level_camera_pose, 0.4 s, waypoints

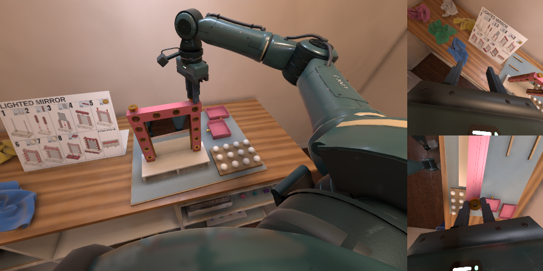R -37 288 490, 0 100 0, -59 0 81, 25. L -470 117 115, -45 71 54, 77 0 64, 54. Base. Head -35 44. Camera 609, 0 70 72, 100 0 0
R491572373500600500441500581025 L383529279455571554577500564054 B500500500 E500500

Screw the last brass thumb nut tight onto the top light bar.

R491572372499600500506500600037 L382529279
